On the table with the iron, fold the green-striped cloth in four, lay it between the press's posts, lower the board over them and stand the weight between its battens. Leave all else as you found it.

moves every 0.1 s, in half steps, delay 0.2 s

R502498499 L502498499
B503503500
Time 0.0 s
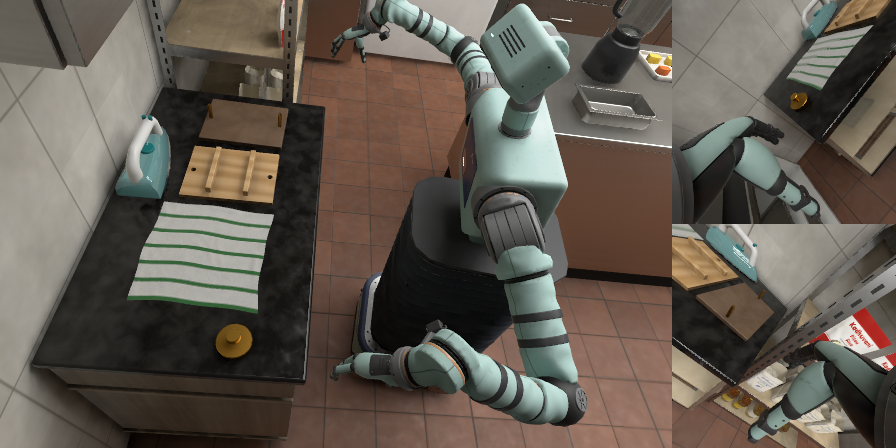C552 R534681565500600500401500514081t513490603i518589604m503590605e625664564 L538689311500600500599500486080t513510603i518411604m503411605e625680303

B511511500
B521522500
B529531500
B535537500
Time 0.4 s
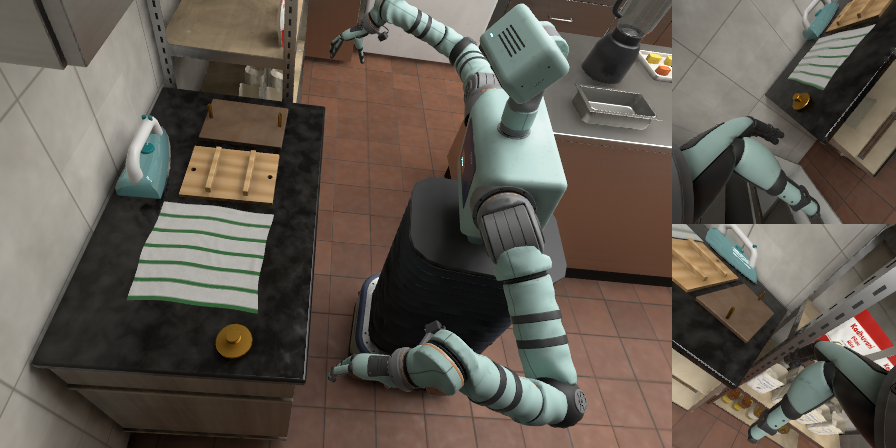C552 R531682563499600499401500514081t513490603i518589604m503590605e622664562 L536688309499600499599500486080t513510603i518411604m503411605e622680301

B538540500
B538539500
B535536500
R508496505 B529530500
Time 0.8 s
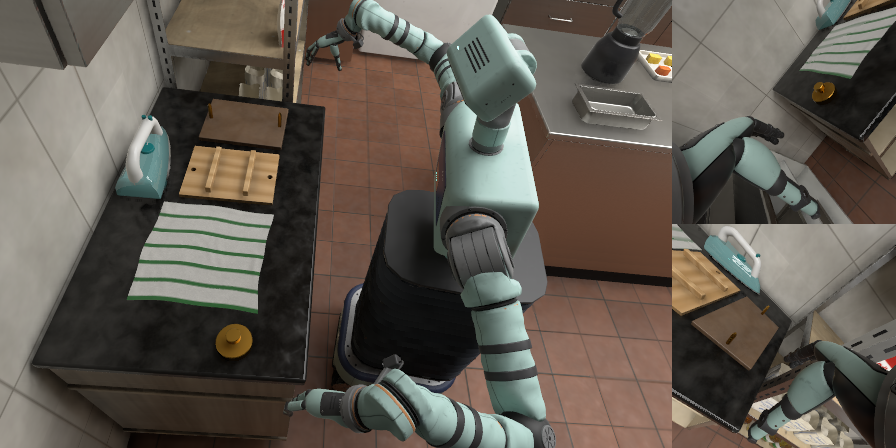C552 R509682545500600500401500514081t513490603i518589604m503590605e601664545 L514690292500600500599500486080t513510603i518411604m503411605e601680284

B520521500
R508498505 L508492505 B510510500
hold
hold
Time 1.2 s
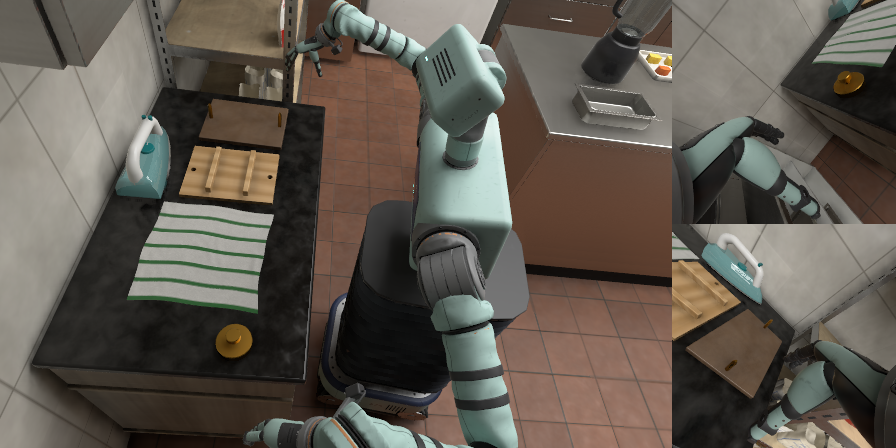C552 R498681537500600500401500514081t513490603i518589604m503590605e591664537 L503690283501600500599499486080t513510603i518411604m503411605e591680276

hold
hold
hold
hold
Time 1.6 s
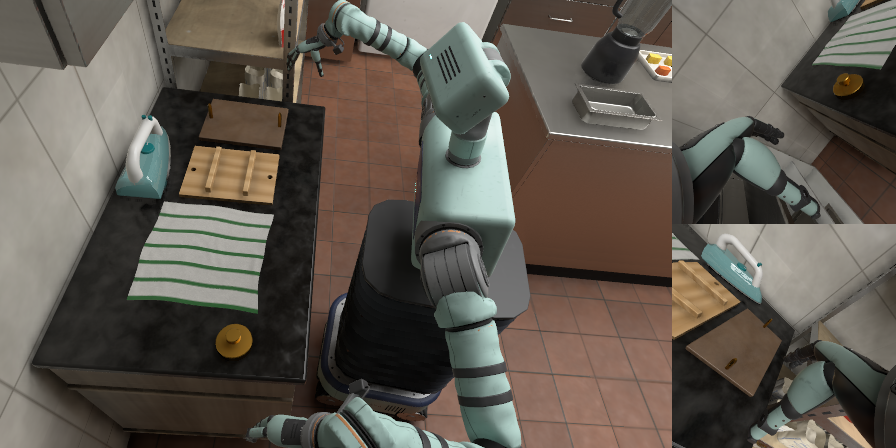C552 R500682538500600500401500514081t513490603i518589604m503590605e590664537 L504689285500600500599500486080t513510603i518411604m503411605e591680276

hold
hold
hold
R497500488t500501500i500499500m500499500 L495500508t500499500i500501500m500501500
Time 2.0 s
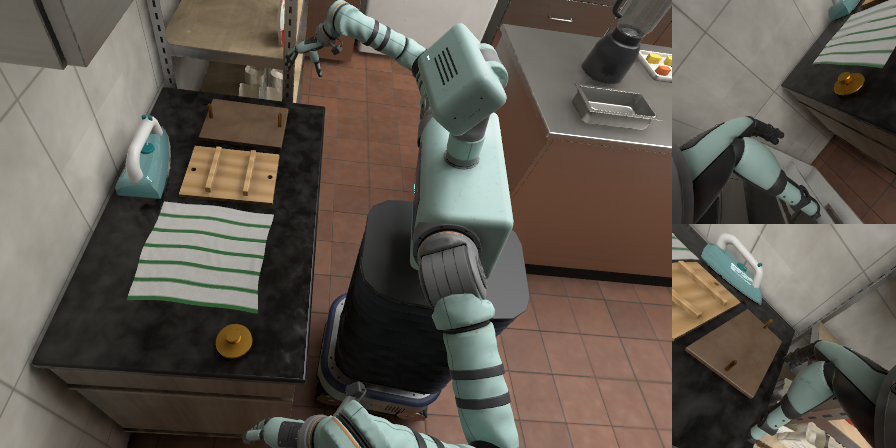C552 R499681538500600500401500514081t513490603i518589604m503590605e590664537 L504689284500600500599500486080t513510603i518411604m503411605e590680276

R488504470t500506501i500494501m500493500 L487504520t500494501i500506501m500507500
R477510446500498500500t500511501i500488501m500488500 L474508538t500489501i500512501m500512500
R469516425t500515501i500486501m500488500e468494502 L464512554500498500500t500485501i500514501m500512500
R462522408t500513500i500488500m500488500e454502499 L455514567t500487500i500512500m500512500
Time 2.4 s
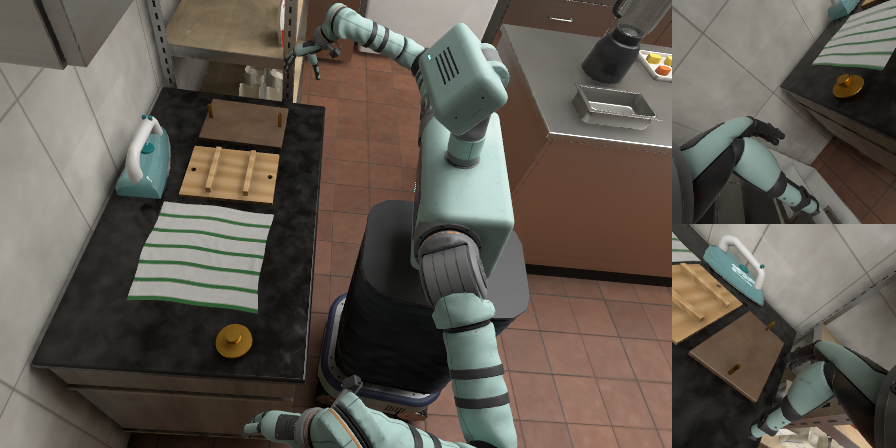C552 R496683531500600500401500514075t513495604i518583605m503583605e588663537 L501690289500600500599500486075t513505604i518417605m503417605e587679275

R458524398498498501500t500511500i500489500m500488500e440508496 L451516575501498502500t500489500i500511500m500512500
R456522395499496503500t500504500i500499500m500498500e429520489 L450516577501496502500t500496500i500501500m500502500
R457524392t501518498i500489499m500494499e419532481 L448516578t501482498i500511499m500506499e425492494
R457524392498496501500t500504500i500496500m500496500e412538474 L448516578t500496500i500504500m500504500e419492500
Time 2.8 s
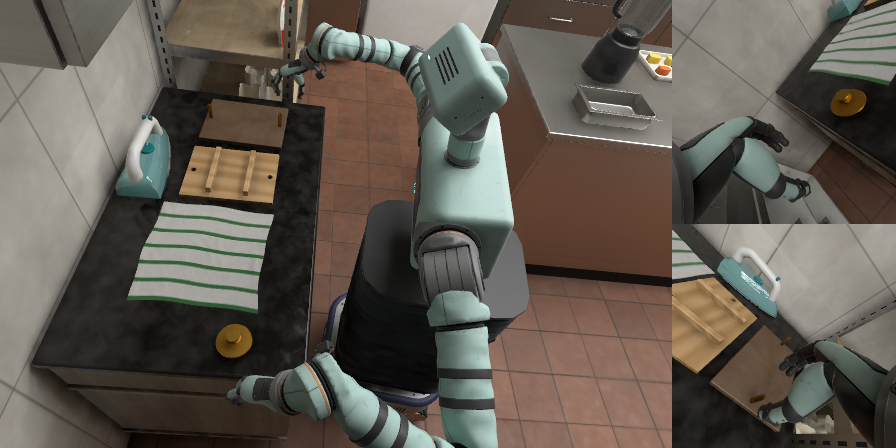C552 R487689510501600500401500513048t513509605i518569606m503570605e575665536 L489695305501600499599499488048t513491605i518431606m503430605e574676272

R455524393t500511498i500492499m500494499e410542463 L450518577501498502500t500489498i500508499m500506499e416490502
R455522393t500496500i500501500m500497500e409542454 L450516577t499504500i500499500m500502500e412492511
R457524392499496503500 L448514578502498503500m500501500e409502521
R457524392 L448516578e409516532
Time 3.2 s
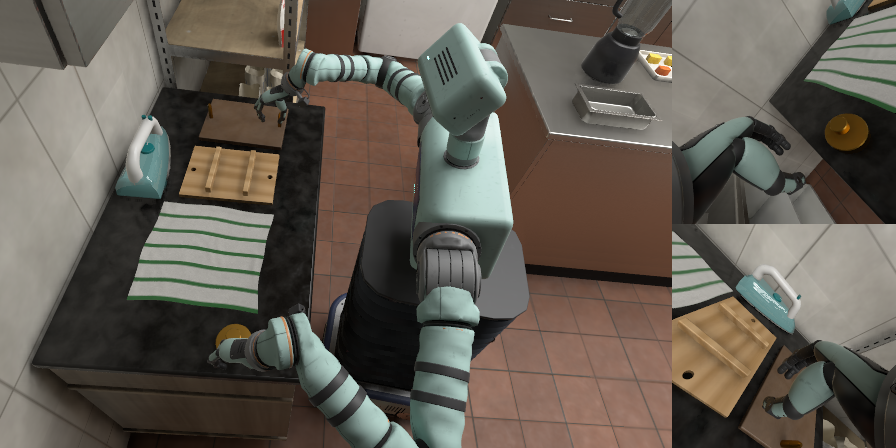C552 R477694489501600500401501511034t513518604i518563605m503566605e560671531 L479699320501600499599499489034t513482604i518437605m503434605e560674272

R458524394498498501500 L451516579501498502500e409530544
R458524394498496501500 L451516579501498502500e413540553
R456524395 L449516580504498502500e419542562
R456524395 L449516580e426540569
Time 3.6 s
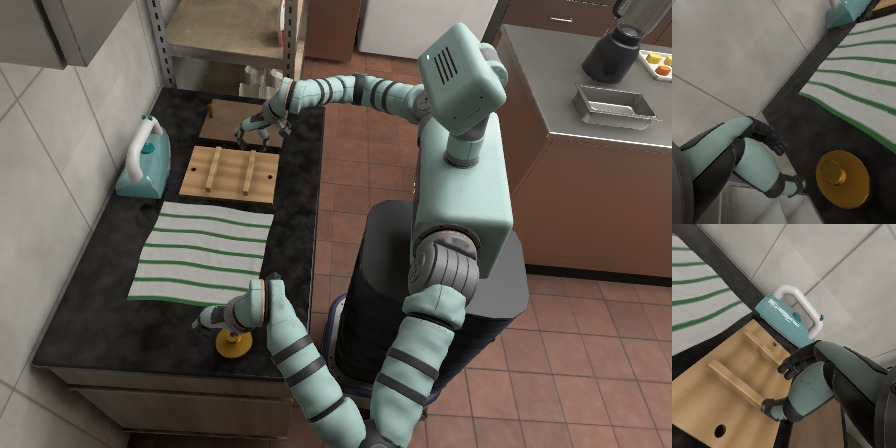C552 R466701462500600500400500509039t513514604i518565605m503565605e537680514 L466704339501600499600499492039t512486604i518435605m503434605e535678282

R458524394498498501500 L449516580501498502500
R458524394498496501500 L449516580
R459526396 L451516579501498502500
R463532410499498503500 L456524569
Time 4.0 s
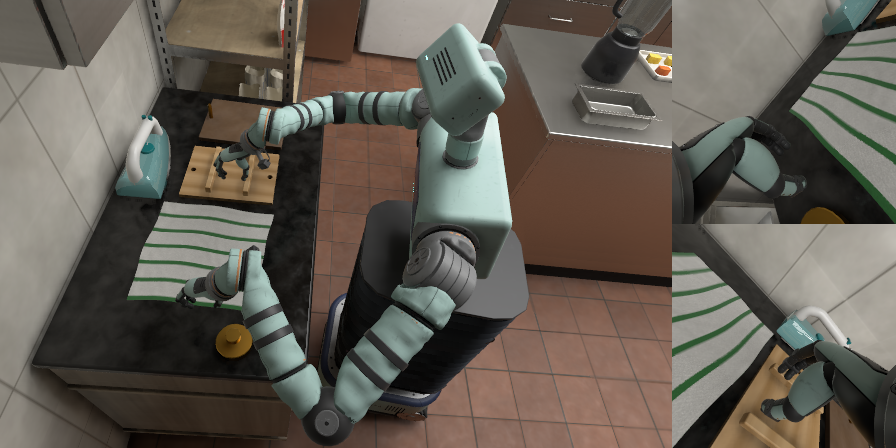C552 R457707442501600500400501507039t513513604i518565605m503565605e526683499 L455708354501600500600499493039t512486604i518435605m503434605e523684293

R472538427 L465530556
R486534459499498503500 L482530535
R496528486 L495526515
R502516499 L503514505
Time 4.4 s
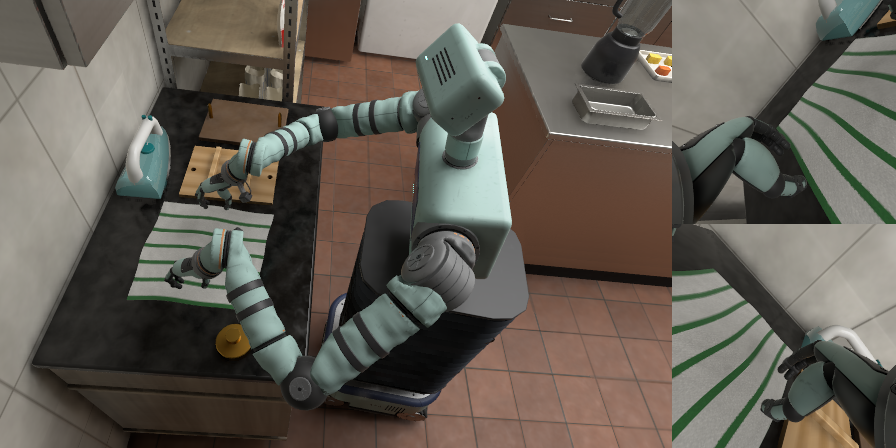C552 R449715423500600500400500506039t513513604i518565605m503565605e518684479 L446715368501600500600499494039t512487604i518435605m503434605e513690309

L504502502
hold
hold
hold
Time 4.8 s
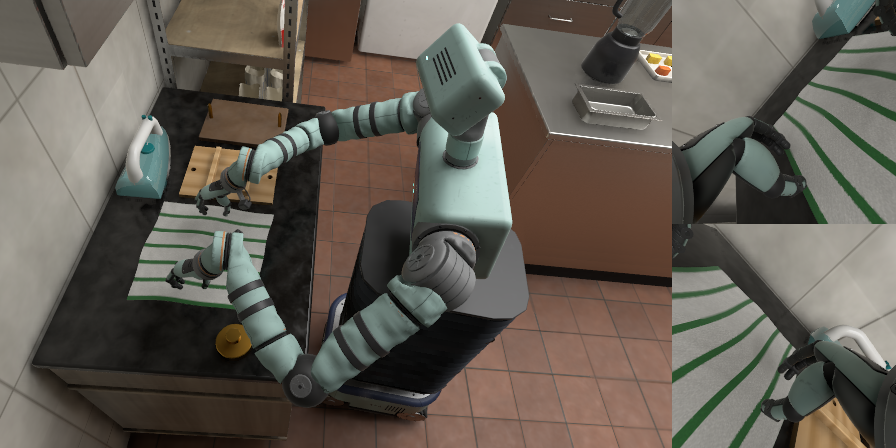C552 R449718422500600500400500505039t513513604i518565605m503565605e519685479 L446718368500600500600500494039t512487604i518435605m503434605e514691309

R503496501
R504494500 L503494501
R506492501 L504492502
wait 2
R500506507 L500504504500498500500
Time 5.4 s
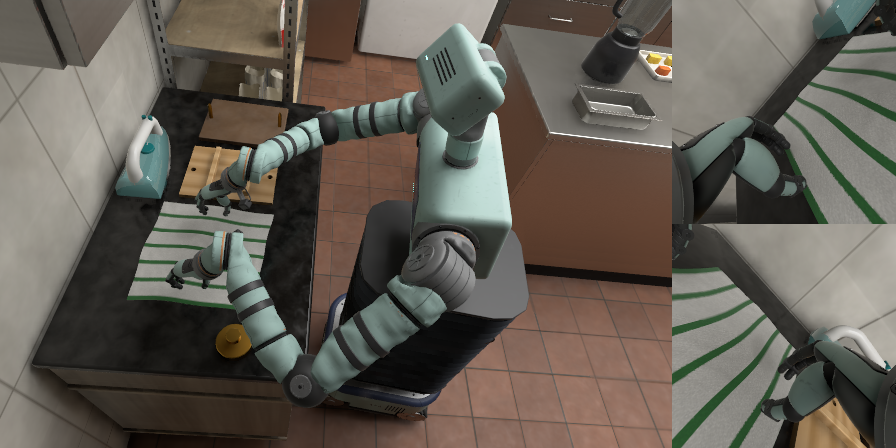C552 R449717422500600500400500505039t513513604i518565605m503565605e519685479 L446717369500600500600500494039t512487604i518435605m503434605e514691309

R495518515500498500500 L498516508
R494532520 L499532513498496501500
R494542520499498498500 L497542514
R497536514 L499536510
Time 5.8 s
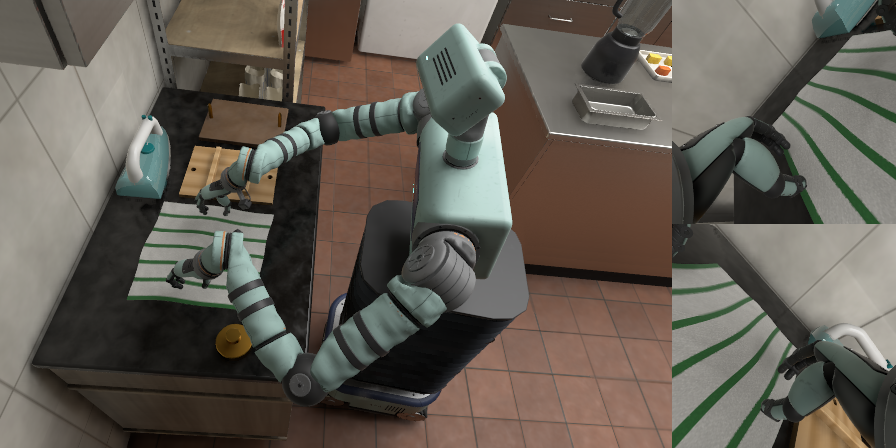C552 R448720424500600500400500505039t513513604i518565605m503565605e520687481 L445720370500600500600500495039t512487604i518435605m503434605e514693311

R502524506 L502524503
R503510501 L503510501
R503500501
hold
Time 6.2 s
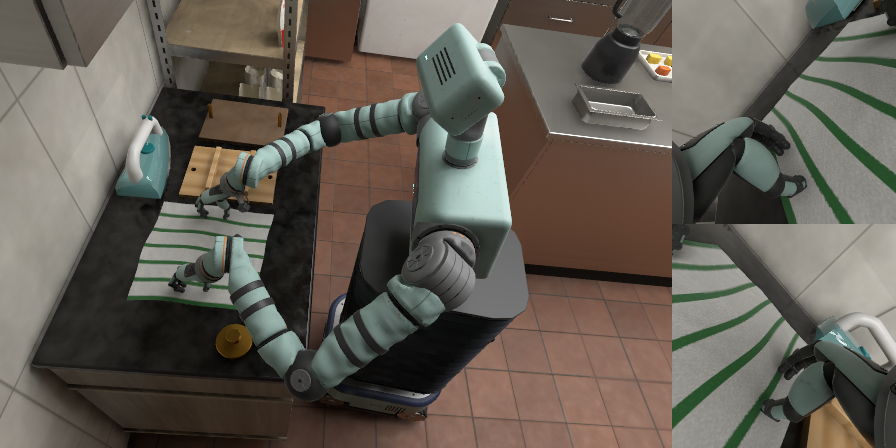C552 R447728427501600500400501504039t513513604i518565605m503565605e521689481 L445728371500600500600500496039t512487604i518435605m503434605e515695313

hold
Ri500501500 L503500501
L503502501
Rm500501501
hold
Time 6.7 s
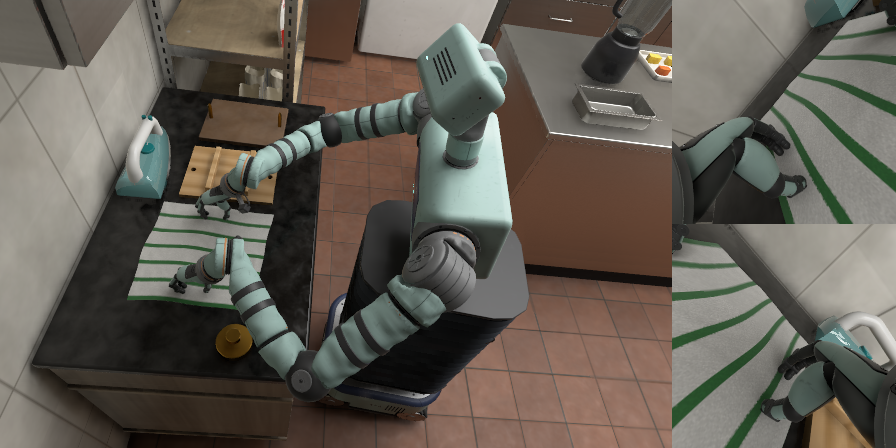C552 R447728427501600500400501504039t513513604i518566605m503565605e522689481 L445728371500600500600500496039t512486604i518435605m503434605e515695313

Lt501501501
Lm500500501
Rt500502500i500497500m500497500 Lt500498500i500502500m500502500
R500502500t500505500i500495500m500495500 Lt500495500i500505500m500505500
R500504500m500495500 L502504499
R503504501i500495500m500495500 Li500505500m500505500
Rt500503500i500496500m500495500 Lt500496500i500505500m500505500
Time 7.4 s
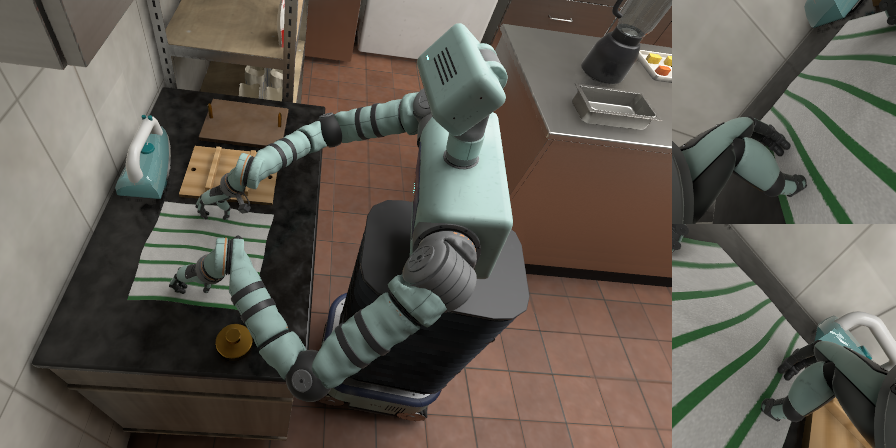C552 R447728427500600500400500504034t513516604i518563605m504563605e521689481 L445728371500600500600500496035t512485604i518437605m504437605e515695313

Ri500496500 L501504502t500496500
Rt500503500i500496500m500496500 Lt500496500i500505500m500505500
Rt499503500i500496500m500496500 L500504500t501495500i500504500m500504500
Rt499503500i500496500m500496500 Lt501495500i500504500m500504500
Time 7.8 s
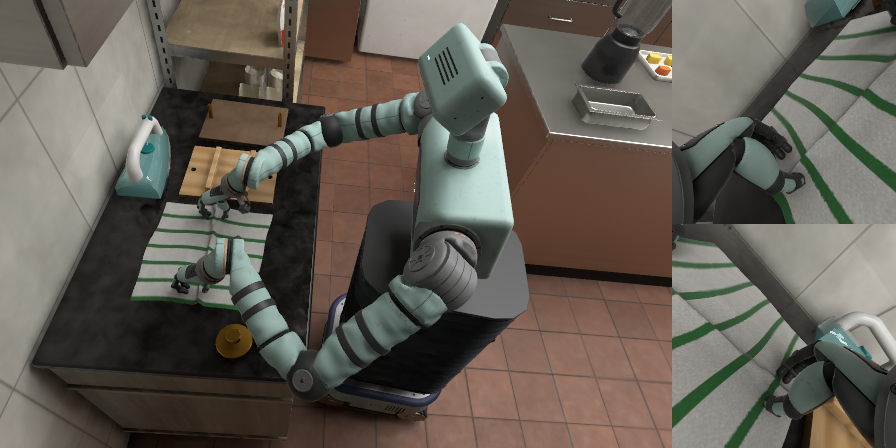C552 R447728427500600500400500504027t513519604i518559605m504557605e521689481 L445728371500600500600500496027t512482605i518442605m504442605e515695313

Rt500503500i500496500m500496500 Lt501494500i500505500m500505500
Rt500504500i500496500m500496500
Ri500496500m500496500 Lt500494500i500505500m500505500
Rt500504500i500496500m500496500 Lt500494500i500505500m500505500
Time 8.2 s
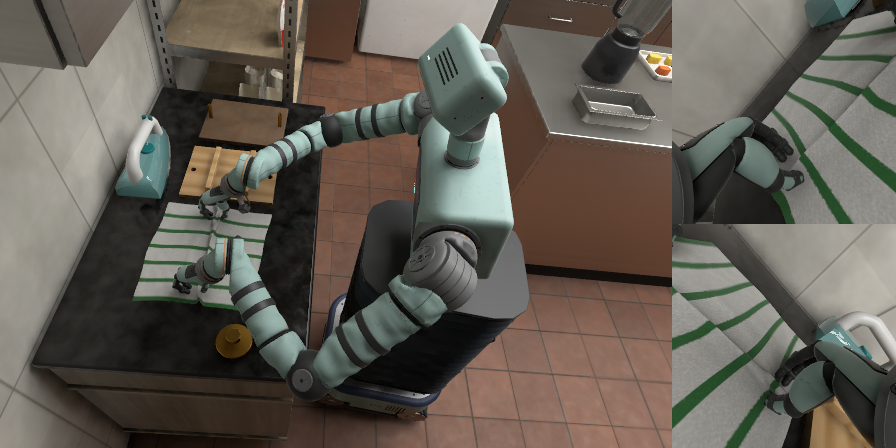C552 R447728427500600499400500504020t513521604i518554605m504553605e521689481 L445728371500600500600500496019t512479605i518448605m504448605e515695313

Rt500504500i500496500m500496500 Lt500494500i500505500m500505500
Rt500504500i500496500m500496500 Lt500493500i500505500m500505500
Rt500504500i500496500m500496500 Lt500493499i500506500m500505500
Rt500504500i500496500m500496500 Lt501492499i500506499m500505500
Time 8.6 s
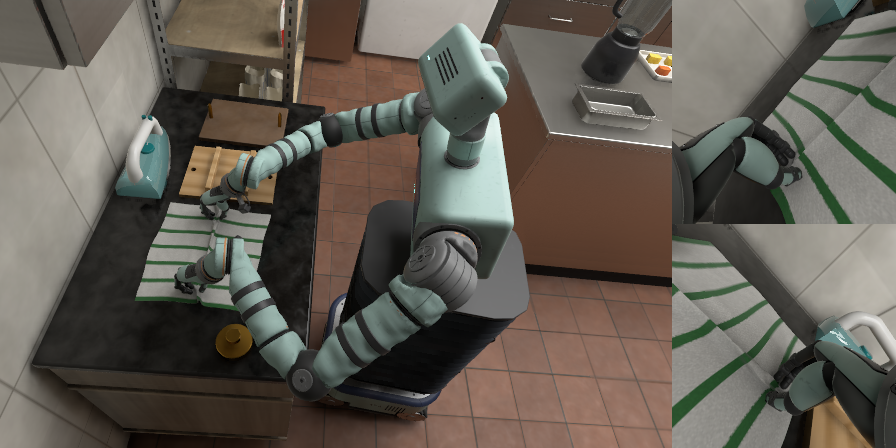C552 R447728427500600499400501504011t513525604i518549605m504548605e521689481 L445728371500600500600500496009t512475605i518453606m504453605e515695313

Rt500504500i500496500m500496500 Lt501492499i500507498m500505500
Rt499505500i500496500m500496500 Li500506498m500505500
Rt499505500i500496500m500496500 Lt501490497i499506498m500503498
Rt499505500i500496500m500496500 Lt503474488i498517492m501508495
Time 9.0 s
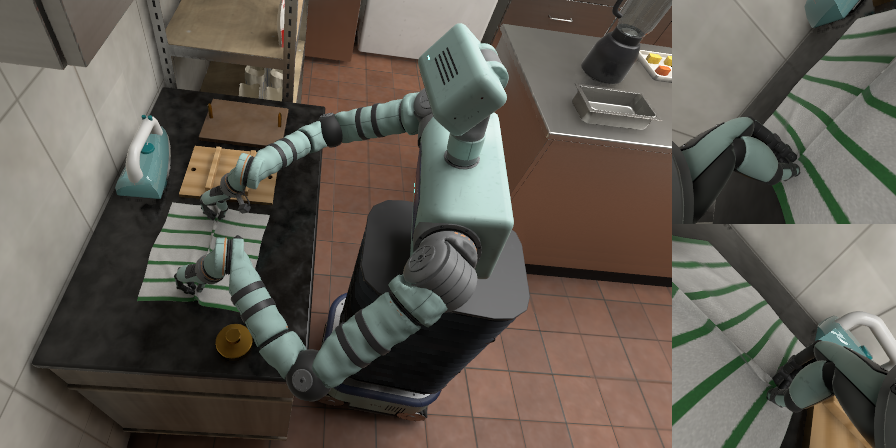C552 R447728427501600499400501504003t513528604i518545605m504544605e521689481 L445728371500600500600500496000t512470605i518458605m503458606e515695313

Rt500501500i500495499m500495500 Lt506461477i496526485m501513491
Rt500503499i500496499m500497500 Lt507459474i497528483m501515491
Rt501519493i499489495m500494496 Li497528482
Rt503534483i497480489m501490493 Lt507459473
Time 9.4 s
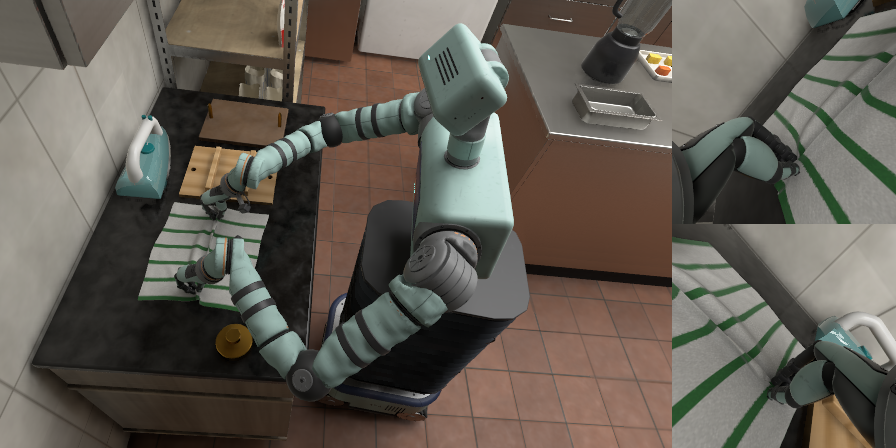C552 R447728427501600500400501504000t513528605i518542605m503541606e521689481 L445728371500600500600500496000t512469605i518459605m504459605e515695313

R501496502t504538479i497478487m501488492 L500496500t505463479i497524486m501511493
R498482501t504533483i497481490m502490494 L500484500t504467483i497521489m501509495
R494458502t503530486i497483491m501492495 L496456500t503470486i497519490m501507496
R491430501t502527488i498484492m501493496e481464500 L491428501t503472487i497517491
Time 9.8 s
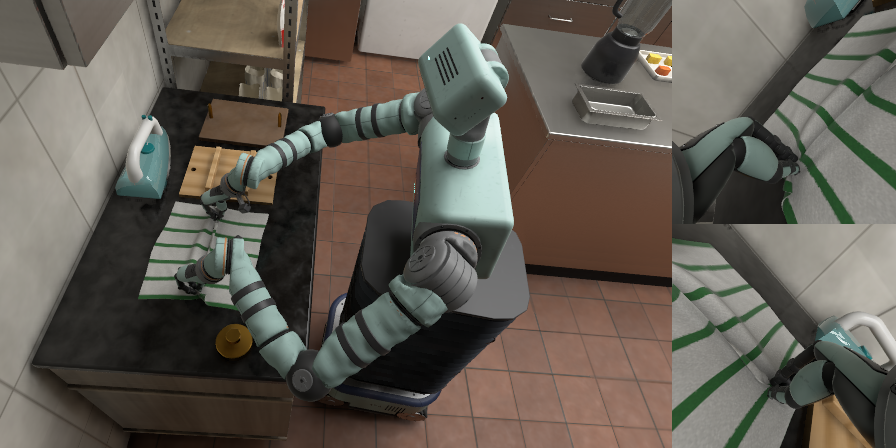C552 R447727427501600500400501504000t513530605i518541605m504539605e521688481 L445727371500600500600500496000t513469605i518459605m504462604e514695313

R487408501t502525489i498484492m501494497e475450497 L487408501t503473489i497516492m501505498
R478394502t502523490i498485493 L479394501t502475489i497516492
R472394501m502495497 L473392503t502476490i497516492
R474402500t501522491i498485493 L473400503i497515493
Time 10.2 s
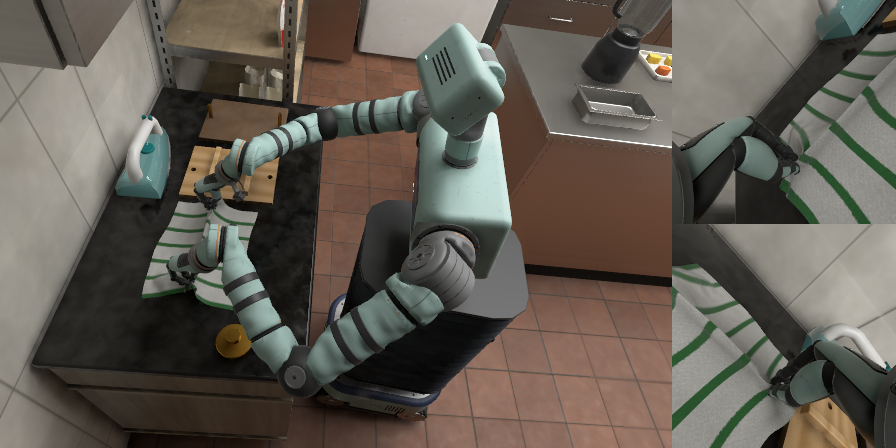C552 R444711427501600500400501504000t514532605i518542606m502538604e516679480 L442711371500600500600500496000t513469605i519459605m503462604e508687314

R479420501m501495497 L479422501t502477491
R489446502501500502500i498486494 L488446500
R497470502t501521492 L496470500
Rm500495497 L501488502t502478491
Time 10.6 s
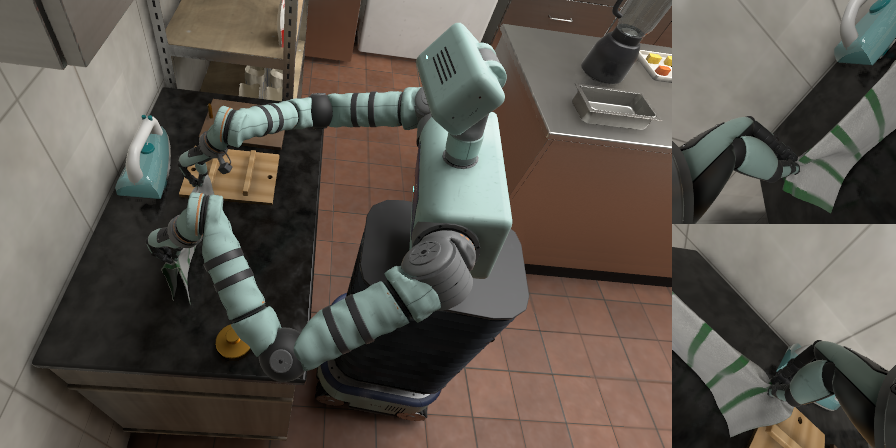C552 R438692427501600500400501504000t514532605i518542606m505539605e512669477 L436692372500600500600500496000t513469605i518458605m505462605e502677317

Rm501495497
Rt500522491m501495497 Li498515493
hold
Rm499494497
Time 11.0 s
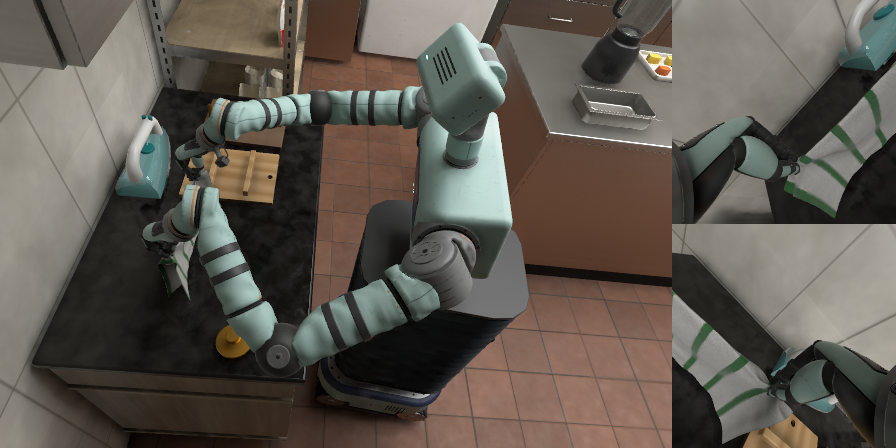C552 R437690427500600500400500504000t515531605i519542605m504538604e511668477 L435690372500600500600500496000t513469605i518458605m505462605e501677317

hold
hold
hold
hold
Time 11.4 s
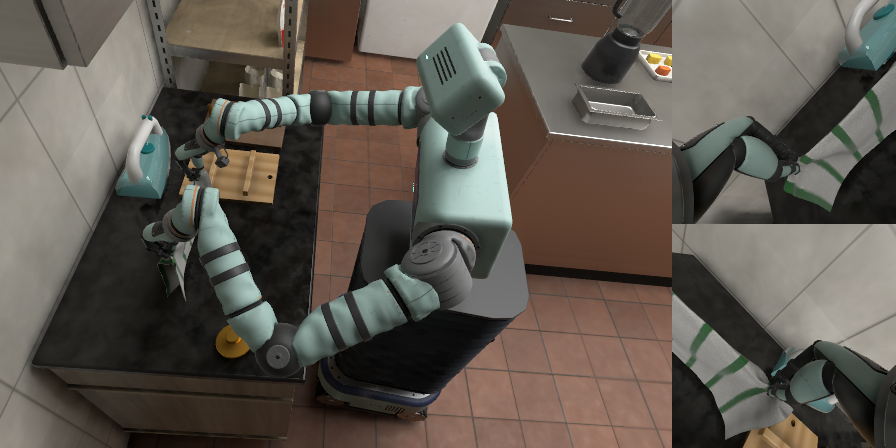C552 R437690427500600500400500504000t515531605i519542605m503537604e511668477 L435690372500600500600500496000t513469605i518458605m505462605e501677317

R504498502
hold
hold
hold
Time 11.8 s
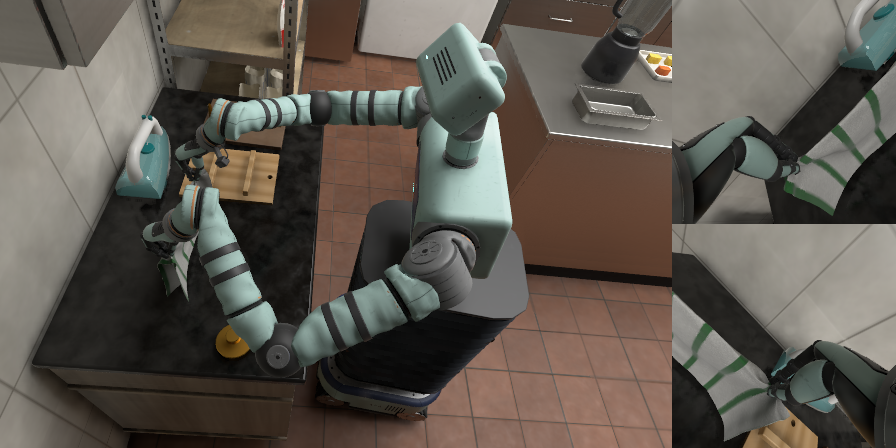C552 R438690427500600500400500504000t515531605i519542605m503537604e511668477 L435690372500600500600500496000t513469605i518458605m505462605e501677317

hold
R514506500 L514504500
R531516499 L532514501
R554528499 L552530500501500502500
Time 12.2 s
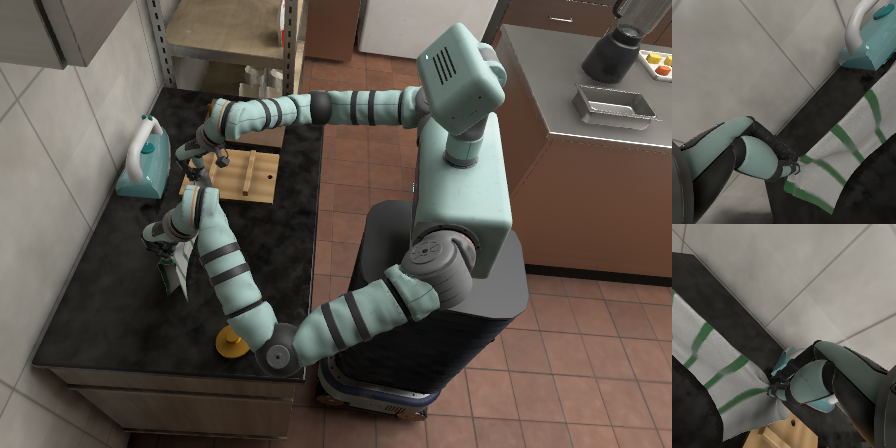C552 R438690427500600500400500504000t515531605i519542605m503537604e511668477 L435690372500600500600500496000t513469605i518458605m505462605e501677317

R572544497499500503500 L570544498500500504500
R577554498500500507500 L579552497500500507500
R578558500501500509500 L578556500501500509500
R577560498500500512500 L575560499499500510500
